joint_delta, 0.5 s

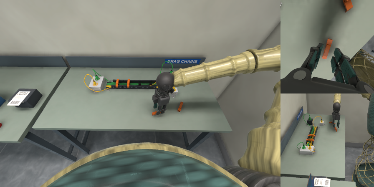R joints 108 53 58 136 85 70 162, 502 -180 59, 0 1 -100, -99 -15 0, 36. Torso joints 623. Base. Head -8 50. Camera 127 -11 668, 64 -9 -76, -14 -99 0

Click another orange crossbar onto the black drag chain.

R474496495493472491505500 B500500500 E500500
